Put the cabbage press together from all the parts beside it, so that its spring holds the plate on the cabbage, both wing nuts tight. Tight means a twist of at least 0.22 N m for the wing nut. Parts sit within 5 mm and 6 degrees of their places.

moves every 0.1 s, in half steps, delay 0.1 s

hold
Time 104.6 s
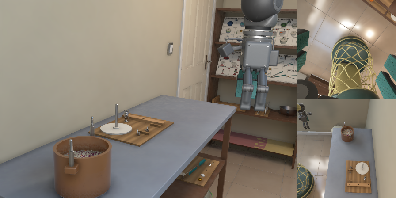C514 R560545417500600500520500598112e642421475

Re494500510
Re483502524
hold
hold
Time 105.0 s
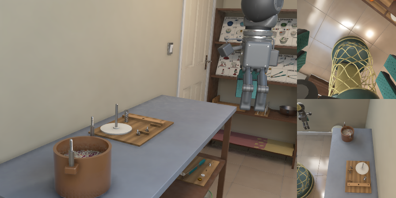C514 R560545417500600500520500598112e640421478

hold
hold
B507500497
B520500490
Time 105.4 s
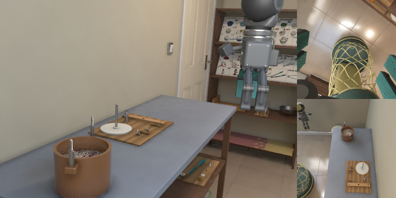C514 R560545417500600500521500598112e639421478

B534499482
B545499476
B552499475
B552499474
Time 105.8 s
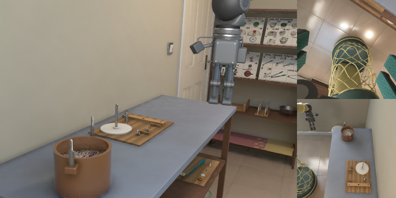C514 R539545431500600500527500596112e624421486

B547499476
R503498501 B536499482
R504498498 B522500490
Re498500505
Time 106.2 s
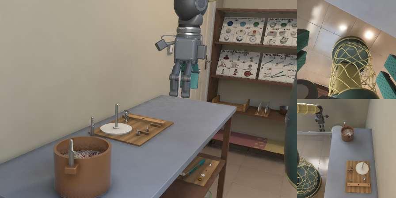C514 R523545443501600500532500595112e611421494

hold
hold
hold
hold
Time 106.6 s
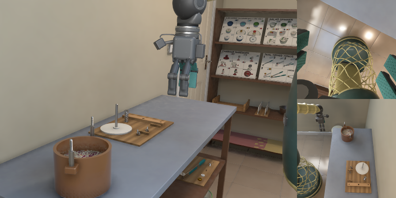C514 R524545443500600500532500595112e610421494

hold
hold
R490504525500500500460e478504542
R476510556500498500460e456510588
